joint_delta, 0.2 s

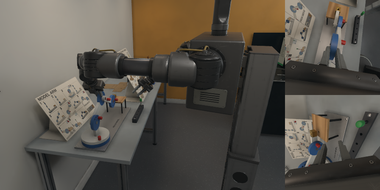R joints 75 59 -104 112 -18 -32 -5, 582 -288 158, 66 29 -69, -55 -44 -71, 34. L joints 91 10 -101 59 -49 22 -111, 683 4 243, 12 -56 -82, -98 -21 0, 16. Torso joints 825. Base. Camera -6 895 679, 38 -84 -38, -91 -41 -2

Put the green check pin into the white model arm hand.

R504534469508541510177500 L501502501504499499500484 B500500500
